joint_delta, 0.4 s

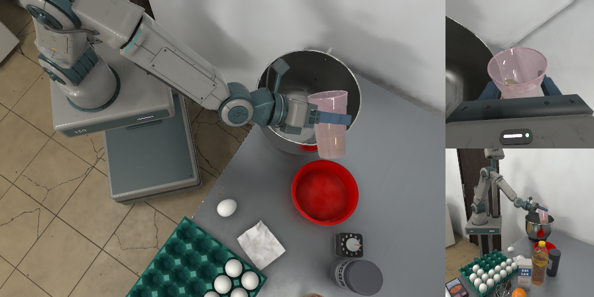R joints -45 22 9 109 130 29 -25, 385 581 293, 20 93 -31, 54 15 82, 71. Torso joints 569. Camera 623 313 1009, -29 3 -96, 21 98 -4

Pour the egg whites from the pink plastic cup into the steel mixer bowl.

R465504464500509509357498
